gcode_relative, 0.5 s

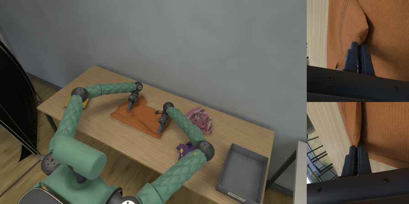R 745 -37 29, -71 -2 -70, 70 2 -71, 4. L 830 308 30, -71 -2 -71, 71 2 -71, 4. Base. Camera -142 -496 1332, 62 36 -70, 51 -86 1

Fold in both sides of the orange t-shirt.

T1 G91 G1 X0.0 Y0.0 Z0.0 A0.0 B0.0 C0.0 S0.8
T2 G91 G1 X0.0 Y0.0 Z-0.4 A0.0 B0.0 C0.0 S5.5
